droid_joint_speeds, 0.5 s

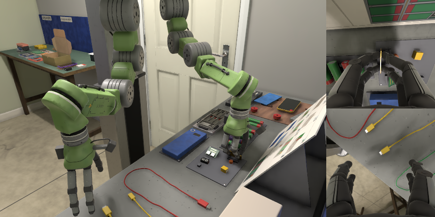R joints 71 -15 63 67 70 -157 52, 220 -570 82, 3 2 -100, 58 -82 0, 126, tips 18 -74 147, 18 74 147, -18 74 147, -18 -74 147. L joints -40 28 43 20 35 -110 151, 503 -163 23, 0 0 -100, -26 -96 0, 0, tips 18 7 146, 18 -7 146, -18 -7 146, -18 7 146. Torso joints 736. Base. Camera 638 -876 537, -46 77 -44, 87 50 -3

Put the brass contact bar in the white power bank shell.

[0.00, 0.00, 0.00, 0.00, 0.00, 0.00, 0.00, 0.00, 0.000, 0.000, 0.000, 0.000, 0.000, 0.000, 0.000, 0.000, 0.000, 0.000, 0.000, 0.000, 0.00, -0.02, 0.08, -0.01, 0.03, -0.07, 0.04, 1.00, 0.000, -0.004, -0.002, 0.000, 0.004, -0.003, 0.000, 0.005, -0.003, 0.000, -0.005, -0.003, 0.000, 0.000, 0.000, 0.000]
